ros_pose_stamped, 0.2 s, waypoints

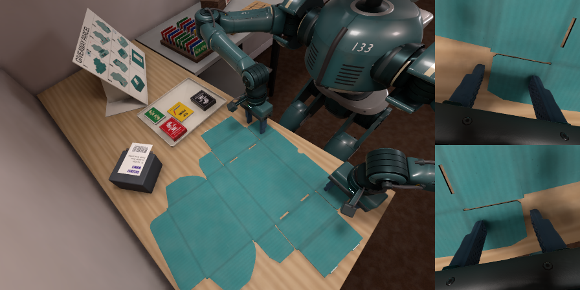R 356 -71 15, 1 7 -100, 1 -100 -7, 60. L 353 276 15, 0 -8 -100, 0 -100 8, 60. Base. Camera 690 276 617, -24 -50 -83, -81 58 -12
right_pose: {position: {x: 0.3556, y: -0.0712, z: 0.0147}, orientation: {x: -0.999, y: -0.004, z: -0.004, w: 0.035}}
right_gripper: {position: 0.0600}
left_pose: {position: {x: 0.3526, y: 0.2758, z: 0.0150}, orientation: {x: 0.999, y: 0.000, z: 0.002, w: 0.038}}
left_gripper: {position: 0.0604}
base: {forward: 0.0000, left: 0.0000, turn_left: 0.000}

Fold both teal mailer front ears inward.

right_pose: {position: {x: 0.3554, y: -0.0699, z: 0.0107}, orientation: {x: -0.999, y: -0.004, z: -0.003, w: 0.041}}
right_gripper: {position: 0.0598}
left_pose: {position: {x: 0.3529, y: 0.2745, z: 0.0119}, orientation: {x: 0.999, y: 0.000, z: 0.000, w: 0.041}}
left_gripper: {position: 0.0603}
base: {forward: -0.0003, left: 0.0001, turn_left: 0.000}
